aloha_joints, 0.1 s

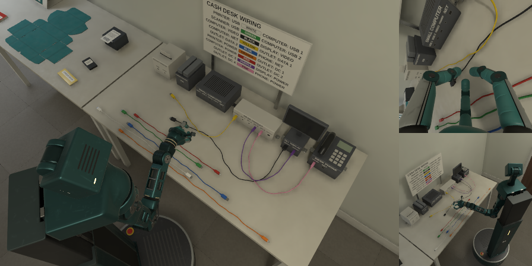R joints -56 0 112 154 24 24, 394 405 83, 53 56 -64, -44 -46 -77, 19, tips 0 -18 152, 16 9 152, -15 9 152. Torso joints 595. Base. Camera 241 -361 1292, 15 51 -85, 95 -32 -3
[-0.984, 0.006, 1.955, 2.696, 0.422, 0.416, 0.13, 0.000, -0.018, 0.152, 0.016, 0.009, 0.152, -0.015, 0.009, 0.152, 0.595, 0.000, 0.000, 0.000]

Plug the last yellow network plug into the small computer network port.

[-0.977, 0.009, 1.950, 2.712, 0.418, 0.405, 0.13, 0.000, -0.019, 0.153, 0.016, 0.009, 0.152, -0.016, 0.009, 0.152, 0.595, -0.037, -0.001, 0.033]
